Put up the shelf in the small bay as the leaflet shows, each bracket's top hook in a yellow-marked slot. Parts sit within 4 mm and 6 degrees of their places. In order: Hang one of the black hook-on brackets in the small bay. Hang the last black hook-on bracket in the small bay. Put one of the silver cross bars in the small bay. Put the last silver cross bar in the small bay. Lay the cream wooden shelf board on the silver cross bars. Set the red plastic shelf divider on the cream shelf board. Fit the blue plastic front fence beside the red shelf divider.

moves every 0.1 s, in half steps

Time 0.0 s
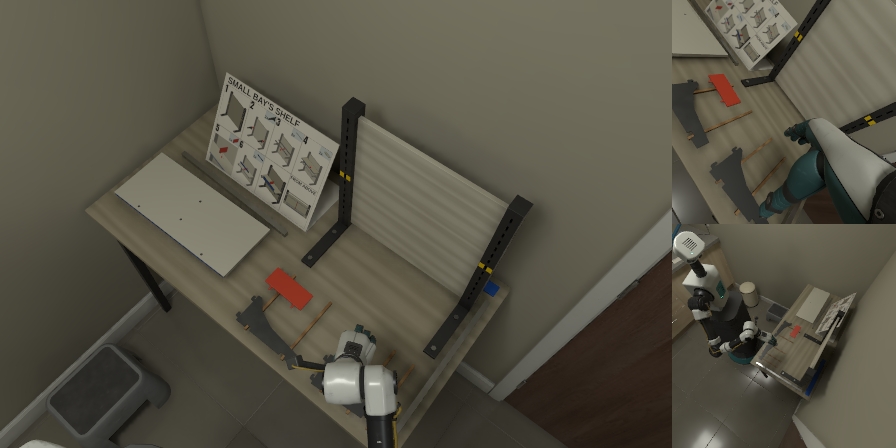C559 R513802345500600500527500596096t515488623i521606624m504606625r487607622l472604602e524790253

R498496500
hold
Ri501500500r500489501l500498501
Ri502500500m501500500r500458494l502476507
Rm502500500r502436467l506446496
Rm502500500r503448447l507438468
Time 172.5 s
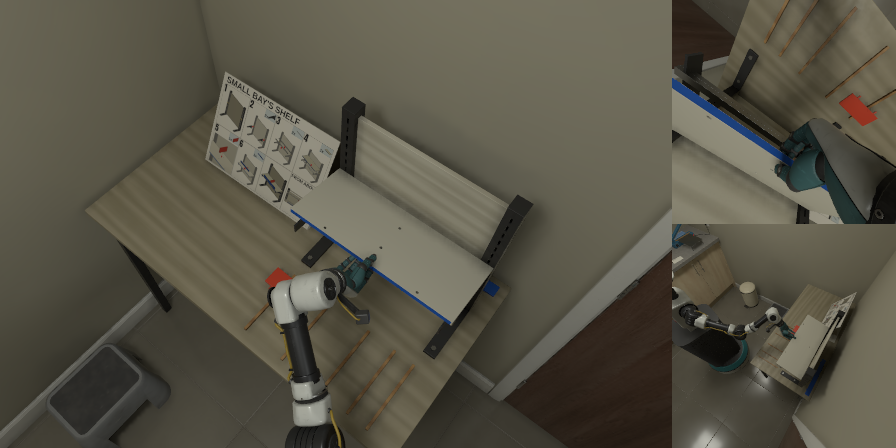C559 R527778393562513577492599490006t514539623i520559625m504560624r487559622l473558609e496787294

R502500498
R499504494
R499506494
R501506496
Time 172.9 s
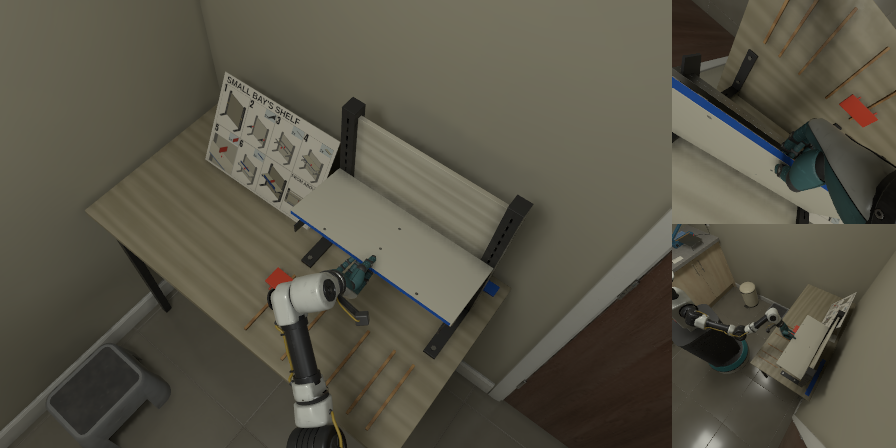C559 R527780393562513577493599490006t514539623i520559625m504560624r487559622l473558609e497788294

R501506496t505537479l500495499
R502506498
R504508500
R504508500
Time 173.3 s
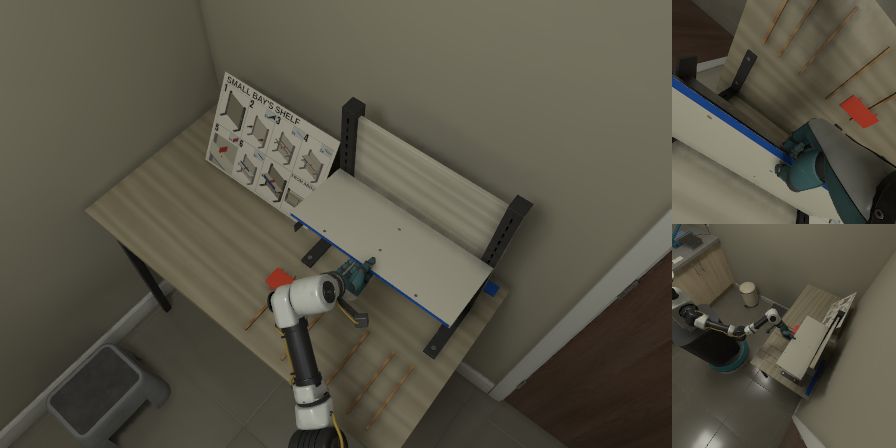C559 R527782393562512577493599490005t514539623i520559625m504560624r487559622l472559610e498789293

R504510500
R504510500
R504510501
R504512501
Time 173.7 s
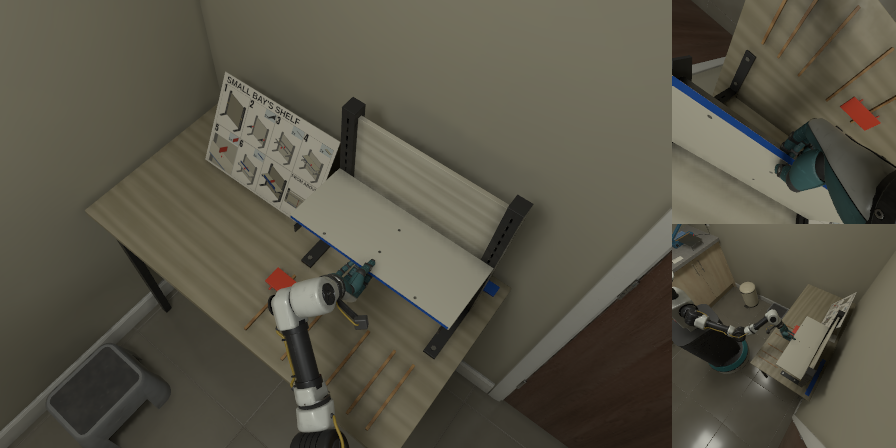C559 R527784393562512578493599490005t514539623i520559625m504559624r487559622l472559610e498790292

R504512501
R506512501
R500496498504500498500
hold
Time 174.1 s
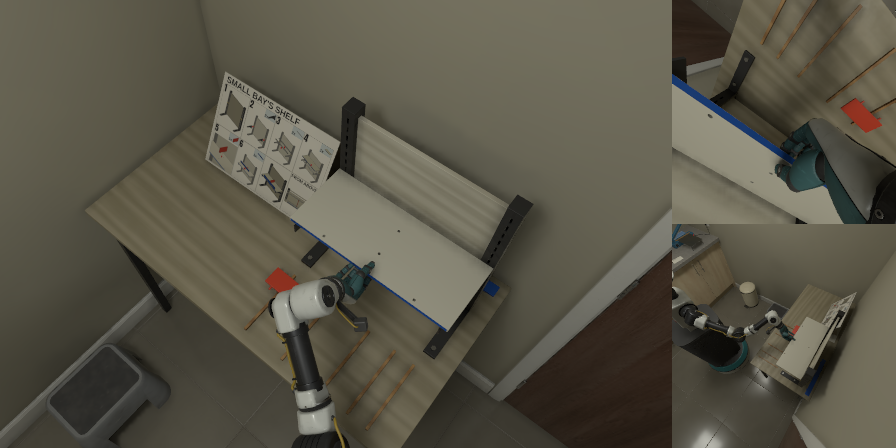C559 R526786393562511578494599491005t514539623i520559625m504559624r487559622l472559610e499792291

Rt505536480i500477489m500489495r501493497l501493498
hold
hold
hold
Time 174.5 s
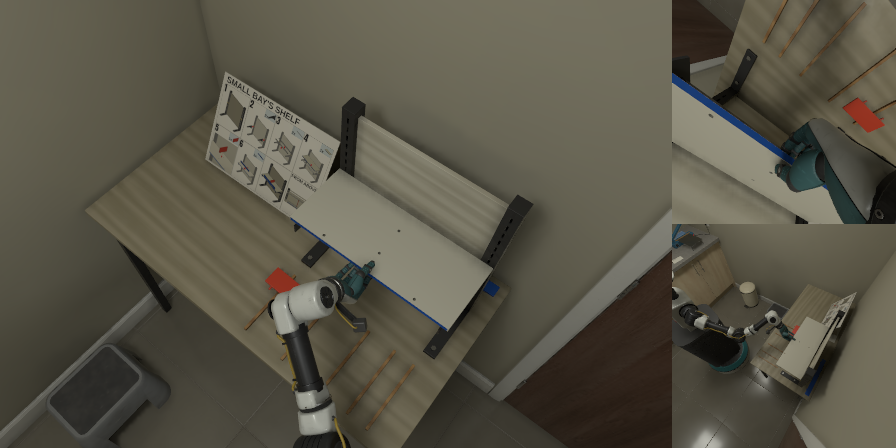C559 R527785393562510578495600491005t514539623i519559625m503559624r487559622l472559610e499792291

hold
R500494496500500504500
R497494494
R497496492
R497500492
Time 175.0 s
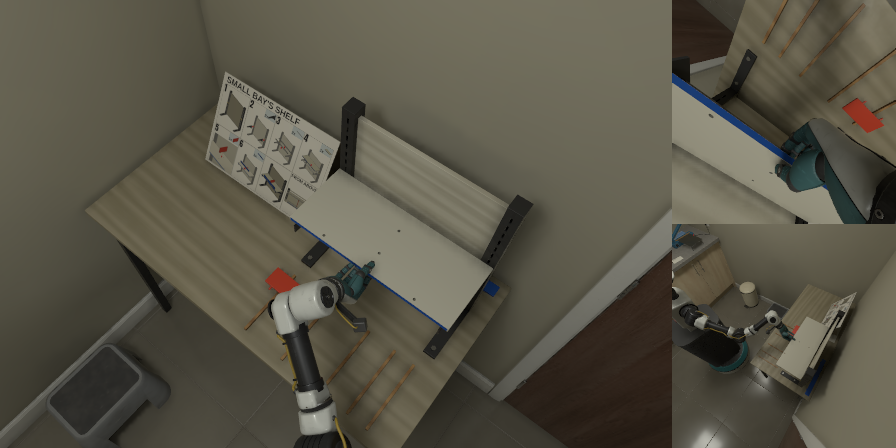C559 R526786393562510578495599491005t513538623i519559625m503559624r486559622l472559610e500792291

R497500494
R498500496
R498500496
R498502496i501476489m501490496l501493498
